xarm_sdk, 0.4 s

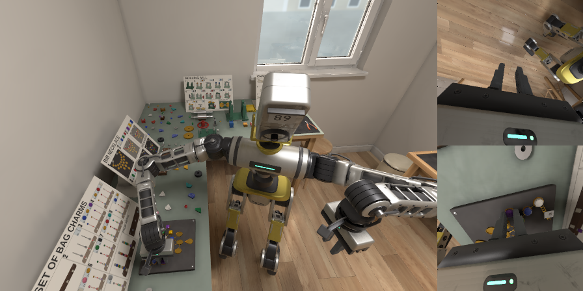R 432 -315 34, 0 0 -100, 38 -93 0, 15. L 340 213 316, 0 -1 -100, -87 -49 1, 24. Base. Camera 679 1 877, -74 -24 -63, -30 95 -1
right.set_servo_cartesian([432.4, -315.5, 34.1, -179.9, -0.1, 22.2])
right.set_gripper_position(114)
left.set_servo_cartesian([339.9, 213.3, 316.4, 179.6, -0.3, -60.7])
left.set_gripper_position(188)
base.move(0.0, 0.0, 0.0)

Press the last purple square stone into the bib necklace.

right.set_servo_cartesian([432.4, -315.5, 34.1, -179.8, -0.1, 22.2])
right.set_gripper_position(0)
left.set_servo_cartesian([340.2, 213.0, 317.1, 179.6, -0.3, -60.7])
base.move(-0.1, 0.0, 0.0)
